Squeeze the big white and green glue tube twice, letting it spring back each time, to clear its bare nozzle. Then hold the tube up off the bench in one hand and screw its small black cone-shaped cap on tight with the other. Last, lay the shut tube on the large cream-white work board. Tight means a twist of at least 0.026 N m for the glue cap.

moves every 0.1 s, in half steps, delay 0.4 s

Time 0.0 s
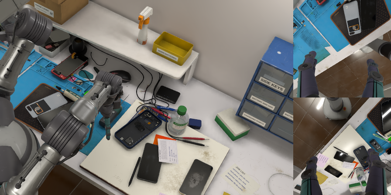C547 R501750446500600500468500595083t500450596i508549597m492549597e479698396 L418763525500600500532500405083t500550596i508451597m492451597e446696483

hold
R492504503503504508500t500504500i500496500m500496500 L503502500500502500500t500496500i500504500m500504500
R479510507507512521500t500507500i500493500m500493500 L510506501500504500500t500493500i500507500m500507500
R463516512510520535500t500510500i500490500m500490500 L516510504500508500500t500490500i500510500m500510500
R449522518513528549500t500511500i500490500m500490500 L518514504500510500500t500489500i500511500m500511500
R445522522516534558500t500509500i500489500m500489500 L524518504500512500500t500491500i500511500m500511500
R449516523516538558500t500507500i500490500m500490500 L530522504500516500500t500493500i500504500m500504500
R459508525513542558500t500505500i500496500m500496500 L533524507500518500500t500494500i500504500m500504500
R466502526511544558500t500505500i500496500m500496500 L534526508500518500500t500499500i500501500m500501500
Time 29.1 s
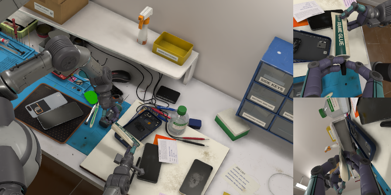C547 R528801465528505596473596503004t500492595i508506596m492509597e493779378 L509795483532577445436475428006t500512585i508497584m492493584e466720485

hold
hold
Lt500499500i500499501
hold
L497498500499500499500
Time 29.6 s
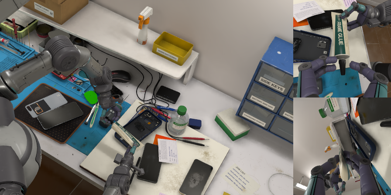C547 R528801465528505596473596503004t500492595i508506596m492509597e493779378 L509795483532577445436475428020t500517584i508486584m492485584e466720485

L499498499493496493500
L500500497487490485500
L500502497483486475500e478510534
L500502497478484468500
L499504496476482465500
L499502496470478465500
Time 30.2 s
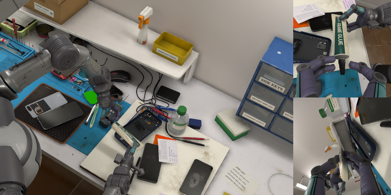C547 R528801465528505596473596503004t500492595i508506596m492509597e493779378 L508795483538572442437475427020t500516584i508485585m492485584e464720488

L499502496456468479500
L500502497441462498500
L500500497427460521500
L499498499417464536500
L500498500417470548500
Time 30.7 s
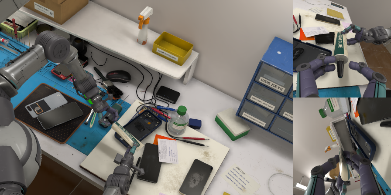C547 R528801465528505596473596503004t500492595i508506596m492509597e493779378 L509795482568539438446470422020t500516584i508485585m492485584e454729502

L501500501420476556500
L501500501422478560500e510496493
L500498500422478560500
Rt500526480m500475484 L500498500423478559500
L500500500423478559500
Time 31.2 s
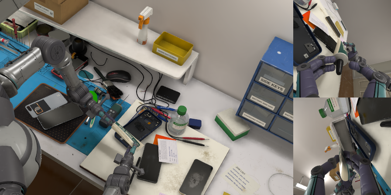C547 R528801465528505596473596503004t500492595i508506596m492509597e493779378 L509795482578521441492410457020t500516584i508485585m492485584e452736504

L501500501422478560500
L501500501420478559500
L500500500420478559500e510500493
L500500500422478560500
L500500500422478560500
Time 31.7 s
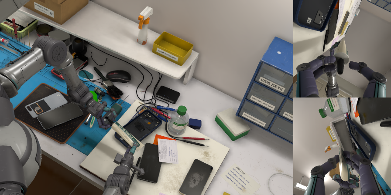C547 R528801465528505596473596503004t500492595i508506596m492509596e493779378 L510795482578522441547418532020t500516584i508485585m492485584e453735503

L499502501422478560500
L499502501422478558500
L499502499422478558500
L499500499422478560500
L500500500423480559500e508500494
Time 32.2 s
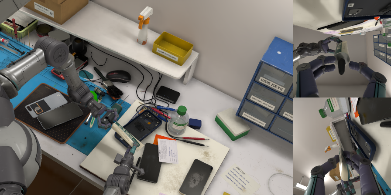C547 R528801465528505596473596503004t500492595i508506596m492509596e493779378 L510795483578522441561497579020t500516584i508485585m492485584e454735502

L500500500436482549500
L499500499450486537500
L499500499471492522500
hold
hold
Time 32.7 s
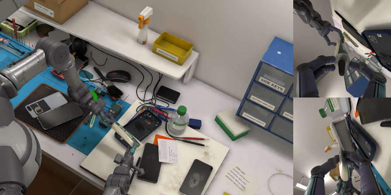C547 R528801465528505596473596503004t500492595i508506596m492509596e493779378 L510796482578522441525575562020t500516584i508485585m492485584e455735502

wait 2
L499500501499500499500t500496500i500504500m500503501
L497500506497500497500t500495500i500505500m500505501
Lt500495500i500505500m500505500
Li500505500m500505500
Lt500497500i500505500m500506500
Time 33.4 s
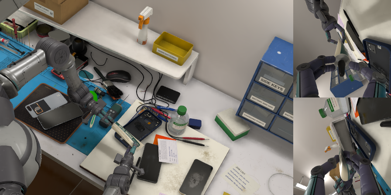C547 R528801465528505596473596503004t500492595i508506596m492509596e493779378 L509796482578522441516584552020t500516584i508485585m492485584e455735502

Li500505500m500505500
Lt500497500i500506500m500506500
L500500500503502497500t500501499i500501499m500501499
L500500500521506484500t500497497i500503497m500503497
L501498499542510468500t500494495i500504496m500505496
